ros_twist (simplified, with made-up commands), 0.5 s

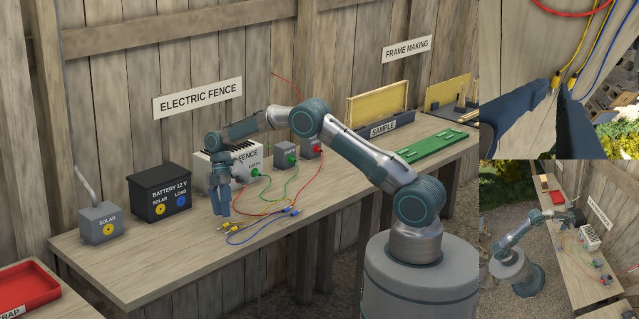R 675 -17 50, -25 31 -92, -90 28 34, 20. Base. Camera -215 1718 1111, 40 -82 -40, -90 -43 0

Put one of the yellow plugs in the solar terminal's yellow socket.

twist: {linear: {x: -0.019, y: 0.007, z: -0.063}, angular: {x: 0.00, y: 0.02, z: 0.00}}
gripper: {position: 0.017}
cmd_vel: {linear: {x: 0.000, y: 0.000}, angular: {z: 0.000}}
